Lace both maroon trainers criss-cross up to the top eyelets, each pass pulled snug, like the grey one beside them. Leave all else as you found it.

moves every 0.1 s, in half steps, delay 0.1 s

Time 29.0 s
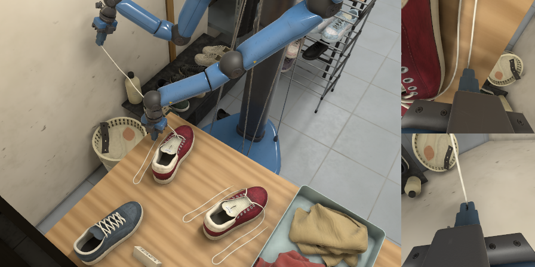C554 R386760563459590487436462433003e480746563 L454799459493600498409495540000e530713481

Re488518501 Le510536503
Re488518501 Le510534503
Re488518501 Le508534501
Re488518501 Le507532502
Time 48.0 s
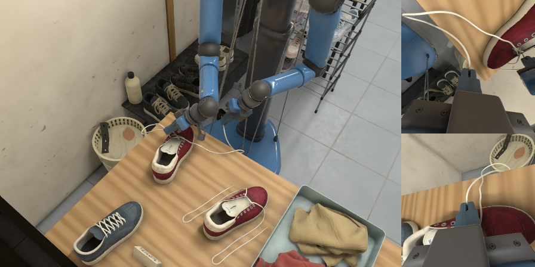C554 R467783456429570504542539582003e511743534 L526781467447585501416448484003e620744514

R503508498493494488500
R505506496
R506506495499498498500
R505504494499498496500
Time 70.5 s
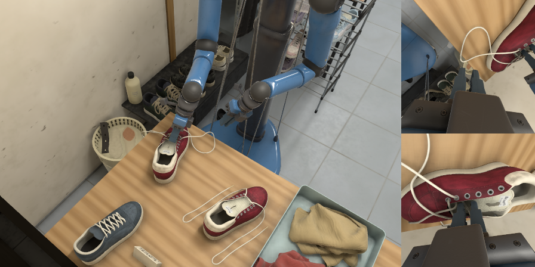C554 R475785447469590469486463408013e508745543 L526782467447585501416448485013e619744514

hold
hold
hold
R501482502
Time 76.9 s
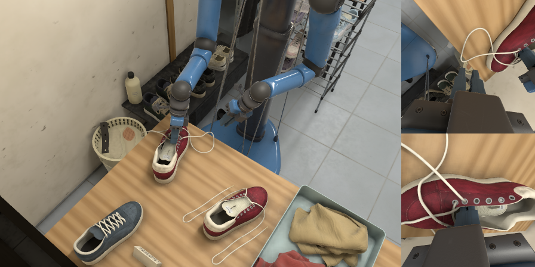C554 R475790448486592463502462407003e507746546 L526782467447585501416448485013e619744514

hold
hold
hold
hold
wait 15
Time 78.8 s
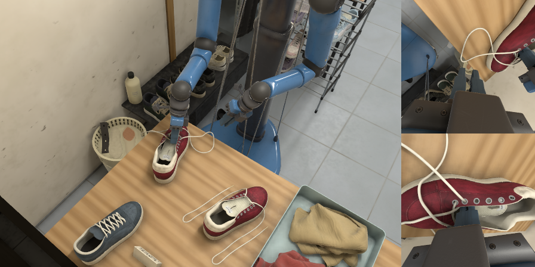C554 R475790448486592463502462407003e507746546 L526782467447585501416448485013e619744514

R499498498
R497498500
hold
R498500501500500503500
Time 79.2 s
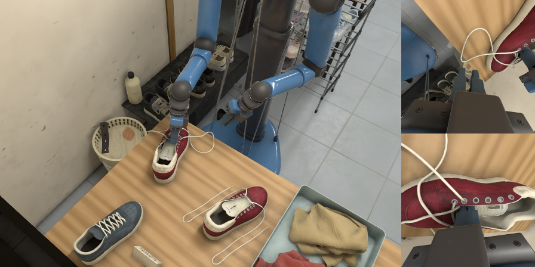C554 R475790448486592462502462407003e507746546 L526782467447585501416448485013e619744515

R497498502500506513500
R495494504499510526500
R495492504498512531500
R497492502498512531500
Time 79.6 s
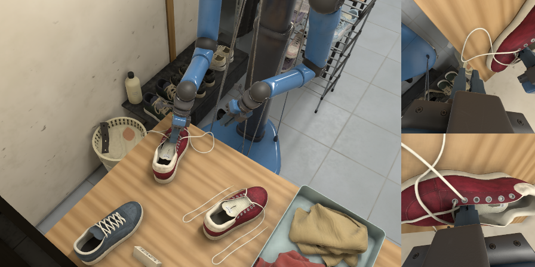C554 R474789448472589463502462407003e508746547 L526782467447585501416448485013e619744514

R496492501500512530500
R495494504500514530500
R494494505500514530500
R494492505499512528500
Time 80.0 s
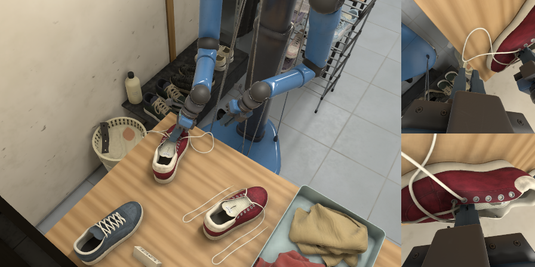C554 R473788449449579467502463407003e510746548 L526782467447585501416448485013e619744514

R491488504499512516500
R485484504498514501500
R477478502
R470476500
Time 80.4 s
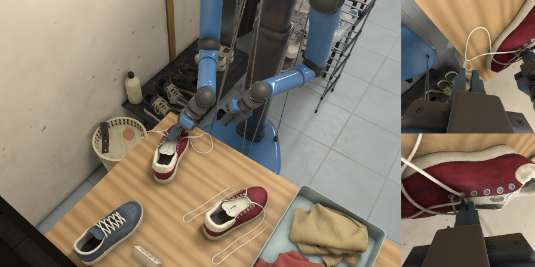C554 R470784450439574472496462408003e511746546 L526782467447585501416448485013e619744514

R461482502500502500500
R458490504
R464498505500500500500
R472502503500500500510
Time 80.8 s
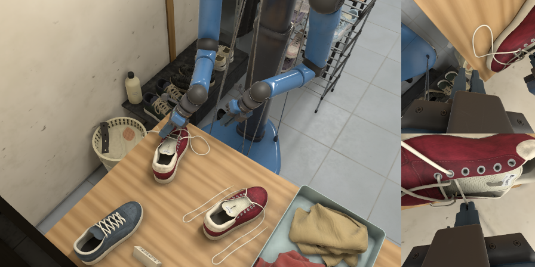C554 R462782450439574472495462408003e510746546 L526782467447585501416448485013e619744514

R484502502
R496500501
hold
hold
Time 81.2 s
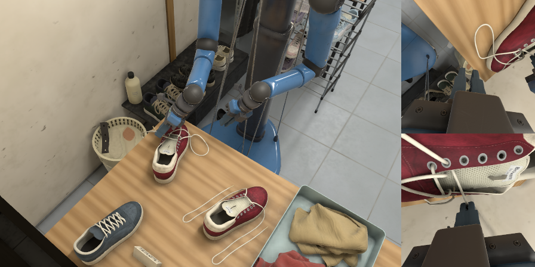C554 R459782451439574472495462408013e509746546 L526782467447585501416448485013e619744514

hold
R503500500502500499500
R517500500509498488500
R533502498515496476500
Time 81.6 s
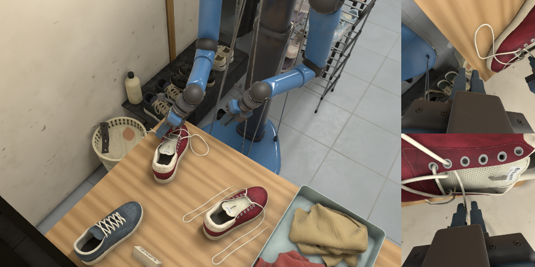C554 R461782451442577474495465407013e509746544 L526782467447585501416448485013e619744514

R535508494510492473500
R531514492499486476500
R526514495495484476500
R523510498492486476500
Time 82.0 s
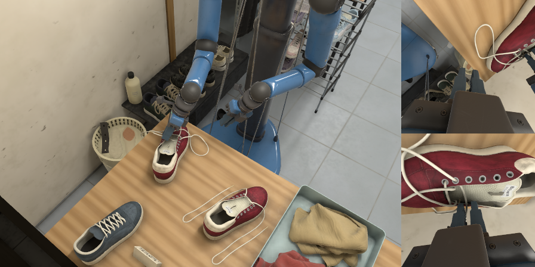C554 R468785449460587472497468405013e508745544 L526782466447585501416448485013e619744514

R519504498491488474500
R513502500490488477500
R507502500495492486500
R502500499
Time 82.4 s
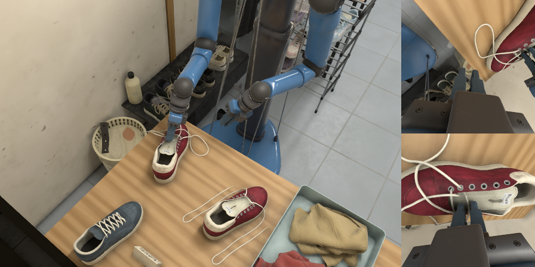C554 R471786449477590464499462407013e508746546 L526782467447585501416448485013e619744514

hold
hold
hold
hold
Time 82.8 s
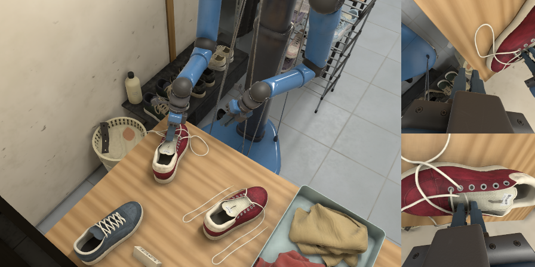C554 R471785449477590464499463407013e507746546 L526782466447585501416448485013e619744514

hold
hold
hold
hold
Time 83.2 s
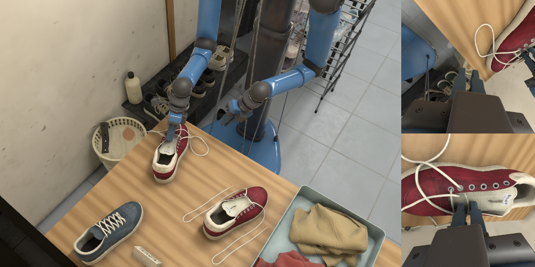C554 R471785449477590464499463407013e507746546 L526782467447585501416448485013e619744514

hold
hold
hold
hold
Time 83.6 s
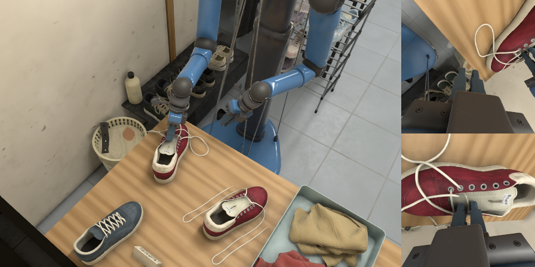C554 R471785449477590464499463407013e507746546 L526782467447585501416448485013e619744514

R501496502
R503480500
R508468501499500496500
R532474509498502487500
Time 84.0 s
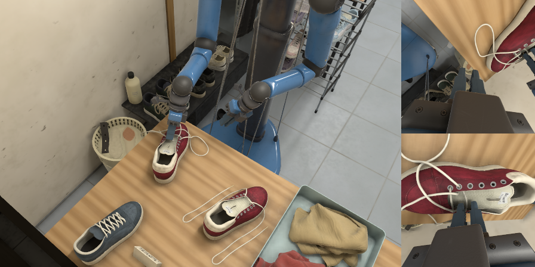C554 R472782449478590463499462407013e507746546 L526782467447585501416448485013e619744514

R555488516498506481500
R554498515498506481500
R537500510498502487500
R519502506500500493500
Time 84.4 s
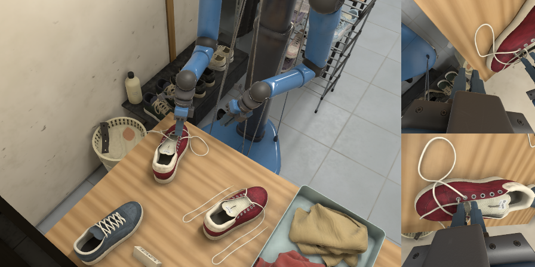C554 R482780452488592462491461408013e509746549 L526782467447585501416448485013e619744514

hold
hold
hold
R502500499502496486500
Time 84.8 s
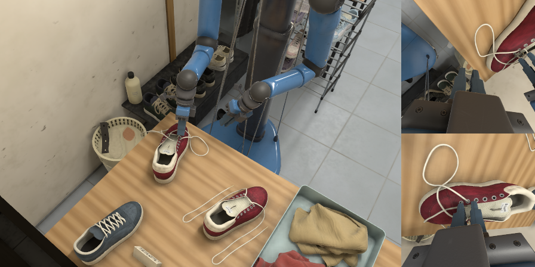C554 R483780452489592463491462408013e509746549 L526782466447585501416448485013e619744514

R506502498503492470500
R506504498503488460500
R505506496501484454500
R504506495494484452500
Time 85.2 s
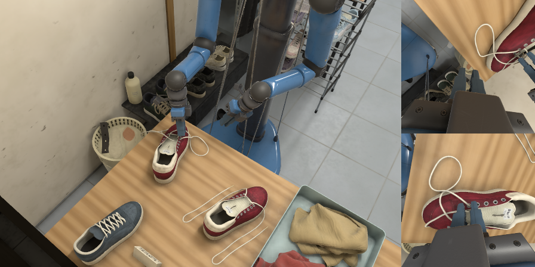C554 R484781452513592464489465407013e506746546 L526782467447585501416448485013e619744515

R505504496488486454500
R504500499488490464500
R502500499491494474500
R505510496
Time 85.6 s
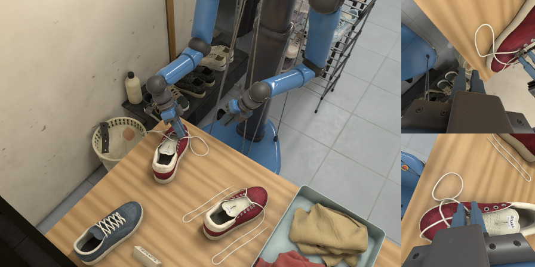C554 R484782451546579460486462409013e500744542 L526782467447585501416448485013e619744514

R507516492498500497500
R507514492
R505508496
R503504498
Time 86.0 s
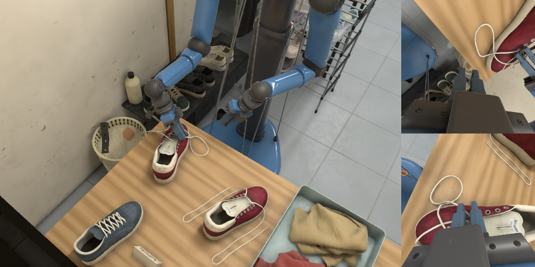C554 R486785450547578459485461409013e500744542 L526782466447585501416448485013e619744514

R502502499500500500487
hold
hold
hold
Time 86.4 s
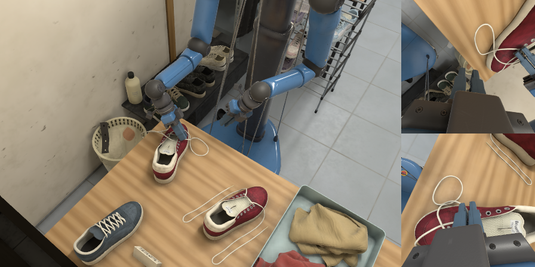C554 R486785450547578459485461409001e500744541 L526782467447585501416448485013e619744514

R500500500500498500500
R500500500498492491500
R498498501498486481500
R494500502
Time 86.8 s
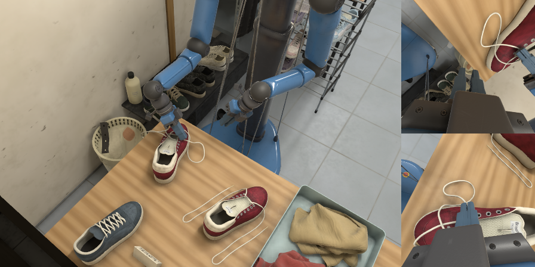C554 R486785450552576461487461409001e499744541 L526782467447585501416448485013e619744514

R493502500
R499504498502506513500
R503506498502510526511
R503504498500508520500
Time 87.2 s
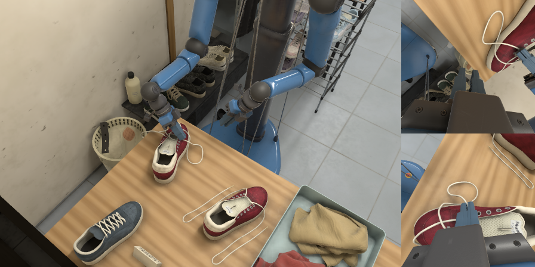C554 R485785450550577461489462408001e498743539 L526782467447585501416448485013e619744514

R502502499500504507500
R499502498
hold
hold
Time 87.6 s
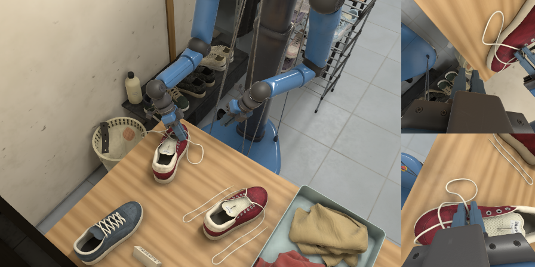C554 R485786450544580460488461409012e500744541 L526782467447585501416448485013e619744515

R501498502
R502484506502500503500
R501470512503502510500
R497476510508510531500
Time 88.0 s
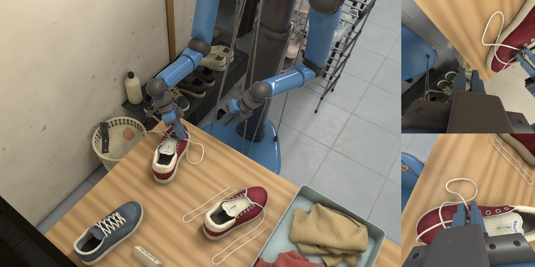C554 R485782451541582461489462408012e501745542 L526782466447585501416448485013e619744514

R492488506514520552500
R488492504509522558500
R487494502501520552500
R491496502498514537500
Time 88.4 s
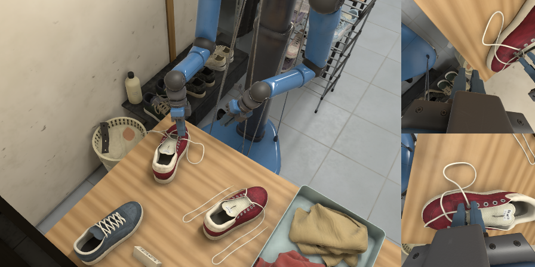C554 R484781452505593464490464407012e506746545 L526782467447585501416448485013e619744514

R493498500498508524500
R496500501498504511500
hold
hold
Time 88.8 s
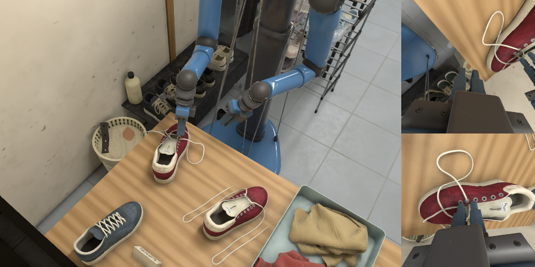C554 R482780452489592462490461408012e509746549 L526782467447585501416448485013e619744514

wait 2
R498480501500502500503
R494462502500508497500
R480462510502530489500
R463474518503554480500
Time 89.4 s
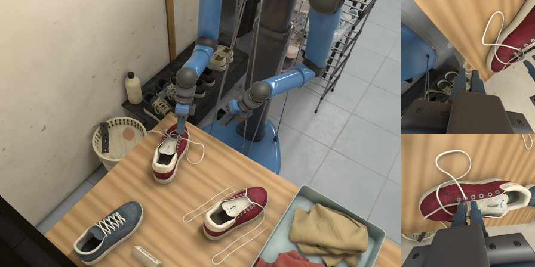C554 R481775452489592463484462409015e508746547 L526782467447585501416448485013e619744514

R456486521505566476500
R454494522505568476500
R452498523504570479500
R454498522503570480500
